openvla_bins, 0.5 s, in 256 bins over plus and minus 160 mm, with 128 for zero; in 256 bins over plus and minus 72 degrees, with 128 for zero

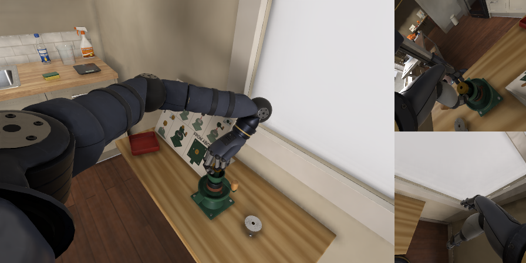R 323 31 176, -5 81 59, 94 -16 30, 96, tips 15 -12 123, 21 106 124, 4 106 125, -13 107 122, -28 104 102. L 66 113 670, -5 81 58, 89 -23 39, 35, tips 15 -22 124, 24 -72 125, 7 -72 125, -10 -40 66, -21 -39 60. Camera 661, 5 -81 -59

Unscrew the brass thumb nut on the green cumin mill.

128 128 128 128 128 128 255 128 128 128 128 128 128 128 128 128 128 128 128 128 128 128 128 128 128 128 128 128 76 128 124 128 128 131 128 128 132 128 128 128 128 128 128 128
